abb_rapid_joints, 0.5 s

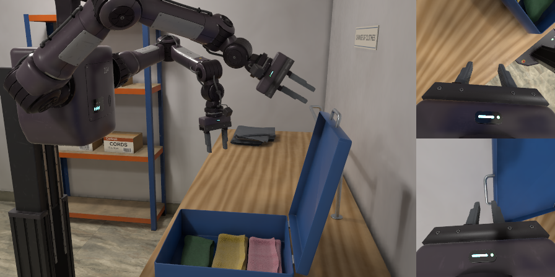R joints 131 8 -125 81 -48 -13 73, 721 -19 527, 87 3 -49, -49 -2 -87, 25. L joints 124 64 -131 118 -72 4 88, 434 304 272, 9 0 -100, -78 -62 -7, 56. Torso joints 834. Base. Camera 653 -1043 674, -18 95 -26, 98 18 0
T_ROB_R: MoveAbsJ [131.1,8.1,-125.2,81.5,-48.1,-13.5,72.7], vmax, fine, tool0;
T_ROB_R: g_MoveTo 24.5;
T_ROB_L: MoveAbsJ [124.3,64.1,-130.8,117.6,-71.8,4.4,88.4], vmax, fine, tool0;
T_ROB_L: g_MoveTo 56.1;
Set_torso [834.4];
Set_base [0.0,0.0,0.0];

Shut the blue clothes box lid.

T_ROB_R: MoveAbsJ [126.3,8.1,-124.3,76.1,-46.3,-14.1,68.3], vmax, fine, tool0;
T_ROB_L: MoveAbsJ [124.2,64.0,-130.9,117.6,-71.7,4.3,88.4], vmax, fine, tool0;
